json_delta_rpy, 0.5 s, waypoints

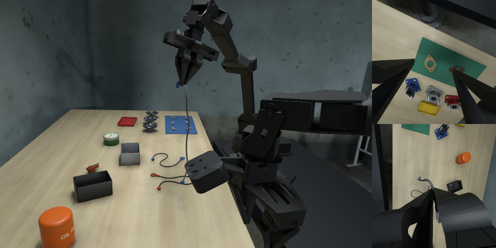R 411 -137 349, 26 23 -94, 91 26 31, 3. L 348 225 175, -1 -4 -100, -6 100 -4, 66. Camera 523 542 466, -17 -93 -32, -99 17 4

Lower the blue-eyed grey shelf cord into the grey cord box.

{"right": {"position": {"x": 89.4, "y": -143.5, "z": 15.2}, "rotation": {"roll": 0.7, "pitch": -3.3, "yaw": -16.3}, "grip": 0.00}, "left": {"position": {"x": 0.0, "y": 0.0, "z": -0.1}}}
